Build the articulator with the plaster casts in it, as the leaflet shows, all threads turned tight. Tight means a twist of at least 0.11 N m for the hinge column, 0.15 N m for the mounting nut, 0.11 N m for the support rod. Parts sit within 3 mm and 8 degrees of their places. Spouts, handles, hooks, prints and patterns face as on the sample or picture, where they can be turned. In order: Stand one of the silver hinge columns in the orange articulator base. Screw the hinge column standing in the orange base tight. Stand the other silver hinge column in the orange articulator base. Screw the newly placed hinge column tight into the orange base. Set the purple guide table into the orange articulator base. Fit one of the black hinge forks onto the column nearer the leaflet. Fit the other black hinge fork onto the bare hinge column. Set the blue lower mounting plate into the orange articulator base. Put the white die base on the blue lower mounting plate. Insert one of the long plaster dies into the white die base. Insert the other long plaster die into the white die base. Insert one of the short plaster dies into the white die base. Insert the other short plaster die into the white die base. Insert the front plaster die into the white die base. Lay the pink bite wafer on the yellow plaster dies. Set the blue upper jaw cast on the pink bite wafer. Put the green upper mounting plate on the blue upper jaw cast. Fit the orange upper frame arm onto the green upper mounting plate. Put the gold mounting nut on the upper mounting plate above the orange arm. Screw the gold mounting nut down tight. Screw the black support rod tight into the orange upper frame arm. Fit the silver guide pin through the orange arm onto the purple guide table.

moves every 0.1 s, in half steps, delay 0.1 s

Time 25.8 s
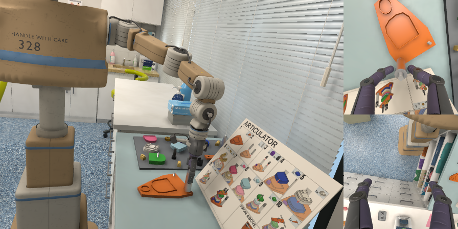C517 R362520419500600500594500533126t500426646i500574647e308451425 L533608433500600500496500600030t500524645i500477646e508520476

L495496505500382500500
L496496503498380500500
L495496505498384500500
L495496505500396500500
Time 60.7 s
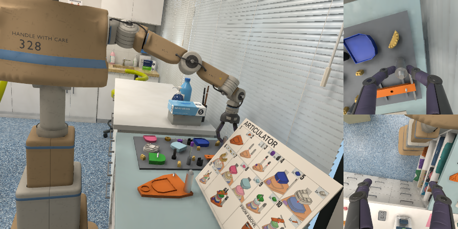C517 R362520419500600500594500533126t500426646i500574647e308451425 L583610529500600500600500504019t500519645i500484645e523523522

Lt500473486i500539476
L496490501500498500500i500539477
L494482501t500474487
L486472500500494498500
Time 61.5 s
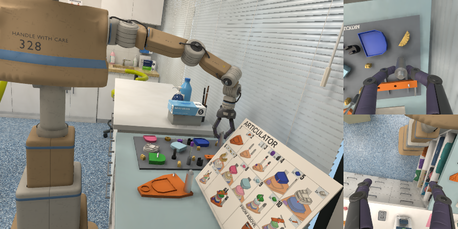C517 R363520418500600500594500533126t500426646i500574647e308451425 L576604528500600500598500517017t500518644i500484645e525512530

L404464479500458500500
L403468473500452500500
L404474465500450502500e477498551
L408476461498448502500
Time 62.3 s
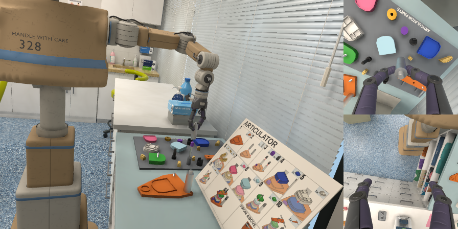C517 R362520419500600500594500533126t500426646i500574647e308451425 L540594514501600501566499575017t500518644i500484645e516504557

L435486429500444502500
L441488426498444502500
L450490421498444502500
L456494419500446502500
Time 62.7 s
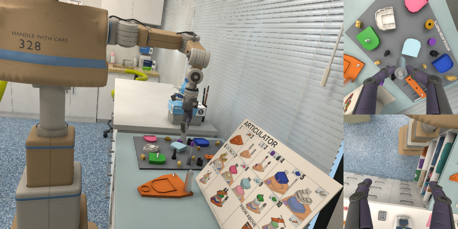C517 R362520419500600500594500533126t500426646i500574647e308451425 L529592501501600501537499593017t500518644i500484645e520503549

L464496410500446502500
L472498407498446502500
L480502407498448500500
L485506403500448500500e507512400
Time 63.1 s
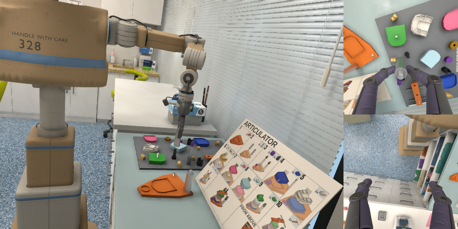C517 R362520418500600500594500533126t500426646i500574647e308451425 L522592481500600500495500600017t500518644i500484645e525506533

L489514402500450500500e503502391
L495520404498454500500e496496397
L501530419498462498500
L503536436498470500500
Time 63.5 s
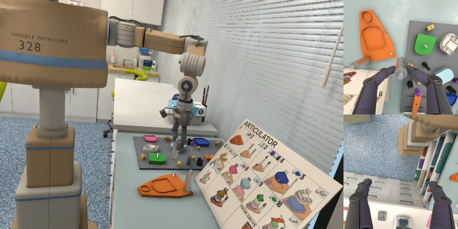C517 R362520418500600500594500533126t500426646i500574647e308451426 L520596461499600501462499593017t500518644i500484645e525507512

L501538462498482500500
L500530482498492500500
L499516496
hold
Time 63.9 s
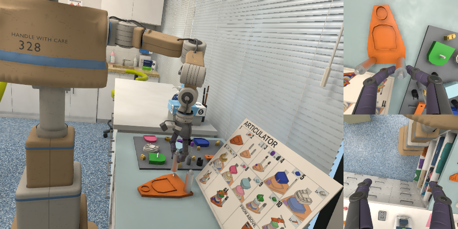C517 R362520419500600500594500533126t500426646i500574647e308451426 L521603454499600500452499588017t500518644i500484645e523510502

hold
L496496503500500498500
hold
hold
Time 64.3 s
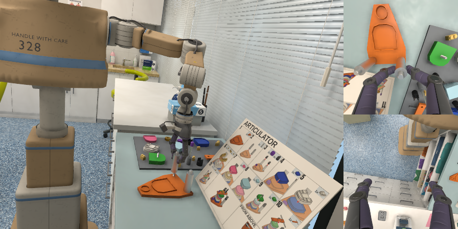C517 R362520419500600500594500533126t500426646i500574647e308451426 L521604454500600500452500588017t500518644i500484645e523511502

L498496502
hold
L498500502
L499506504
L501510506498498502500
L499510504i500539475
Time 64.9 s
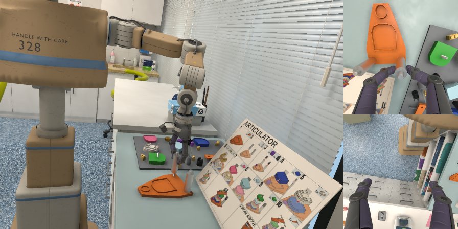C517 R362520419500600500594500533126t500426646i500574647e308451426 L521605454500600500452500588017t500518644i500484645e523511501

L498508502
L498506502
L498504502500514500500
L498502500500542500500
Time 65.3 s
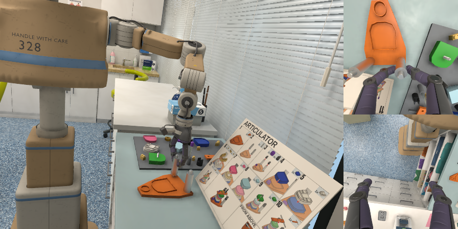C517 R362520419500600500594500533126t500426646i500574647e308451426 L521607454499600499451500587017t500518644i500484645e523512502

L496498499500574498500
L496498499500600498500e496490485
L496498499500616500500
L496498499500622500500
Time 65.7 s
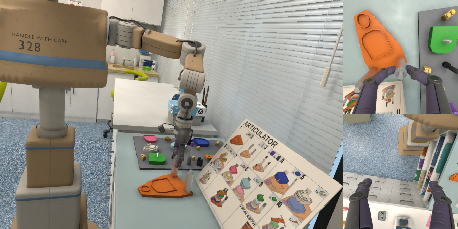C517 R362520419500600500594500533126t500426646i500574647e308451425 L522608454500600500495500600017t500518644i500484645e522512501

L494498499500626500500
L494498501500624498500e496484485
L494498501500626500500
L494498501500624500500
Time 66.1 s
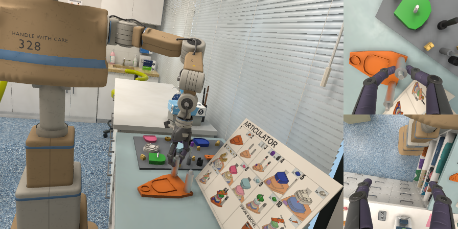C517 R362520419500600500594500533126t500426646i500574647e308450425 L521608453499600500573500569017t500518644i500484645e522509499

L494498501500624500500
L494498503498624498500
L496498503498626500500
L496498503500626500500
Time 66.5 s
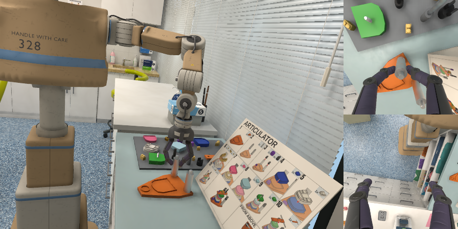C517 R362520419500600500594500533126t500426646i500574647e308450425 L521608453500600501599500489017t500518644i500484645e522507497

L496498503500624498500
L496498503500624498500
L497498504500624500500e498502498
L497498504500624500500
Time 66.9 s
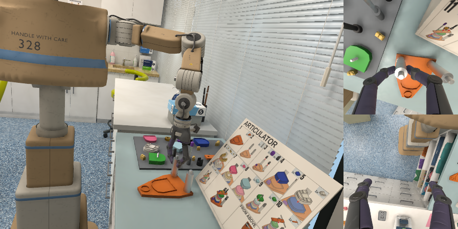C517 R362520419500600500594500533126t500426646i500574647e308450425 L520608454500600500563500423017t500518644i500484645e521505497

L497498504498622500500e502504502
L497498504498624500500
L499498504500624500500e500506500
L500498502500624498500
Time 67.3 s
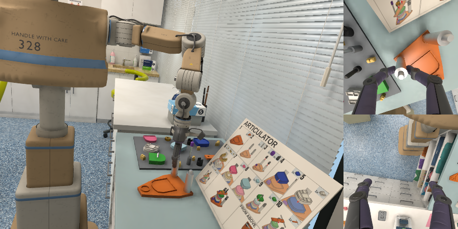C517 R362520419500600500594500533126t500426646i500574647e308451425 L520608454500600500481500402017t500518644i500484645e522505498

Re502500500 L500498502500614498500e500506500
L500498502498598500500
L498498502500570500500
L498498502500536500500
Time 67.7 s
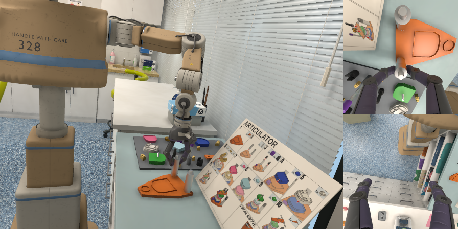C517 R362520419500600500594500533126t500426646i500574647e308451426 L521608455500600500412500453017t500518644i500484645e522505499

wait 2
Lt500479491i500533482
Lt500492497i500514495
Lt500501500i500499500
Lt500503500i500498500
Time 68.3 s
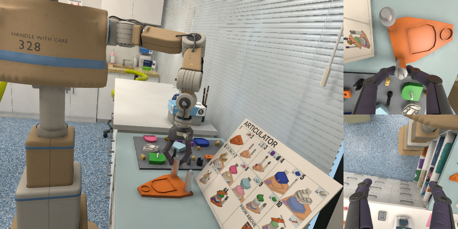C517 R362520419500600500594500533126t500426646i500574647e308451426 L521608455500600500405500468018t500518644i500484645e522505498

Lt500502500
hold
L498496502500496500500
L496496501500472500500
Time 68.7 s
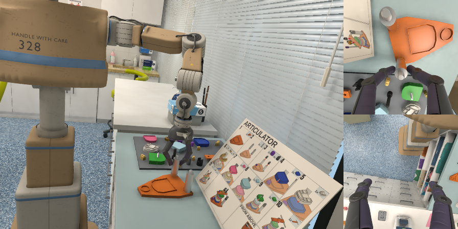C517 R362520419500600500594500533126t500426646i500574647e308451426 L521608454500600500405500468023t500521645i500481645e522505498

L496496499500442500500
L498496500500410500500
L498496502502390500500t500499500
L498496502500376500500
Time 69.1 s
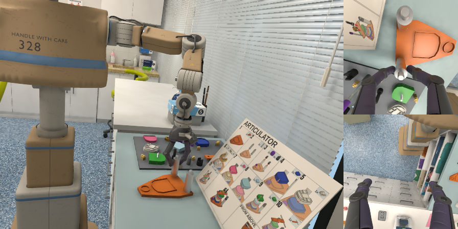C517 R362520419500600500594500533126t500426646i500574647e308451426 L521608454500600500423500437024t500521645i500481645e522506499

L498496502500374500500t500498500
L498496502500372500500
L498496502500372500500
L498496502500374500500t500498499e499508496
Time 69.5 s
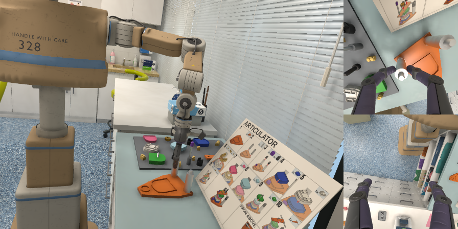C517 R362520419500600500594500533126t500426646i500574647e308451426 L521608454500600500499500400023t500521645i500481645e522509500

L498496502500374500500
L496496501500372500500t500498499
L498496502500372500500t500498499
L498496502500376500500
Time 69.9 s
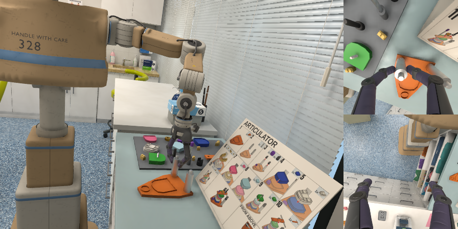C517 R362520419500600500594500533126t500426646i500574647e308450425 L521608454500600500577500437023t500520644i500481645e522511501

L496496501500376502500
L496496499500374502500
L498496500500372500500e498504498
L498496502500374500500
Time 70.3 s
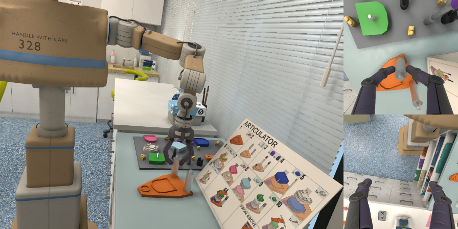C517 R362520419500600500594500533126t500426646i500574647e308450425 L521608454499600500600501508023t500520644i500481645e522514502

L498496500500372500500
L498496502500374500500i500502500
L496496501500376500500t500499500
L496496501500374500500i500503499
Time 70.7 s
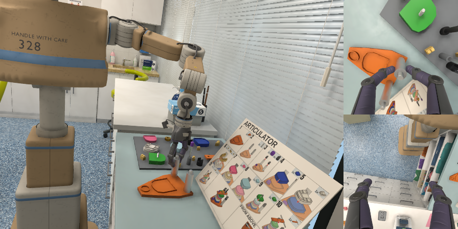C517 R362520419500600500594500533126t500426646i500574647e308450426 L521608454500600500556500583023t500519644i500480645e522516502

L496496499500376500500
L498496502500372500500
L498496502500376500500e498504500
L498496502500390500500
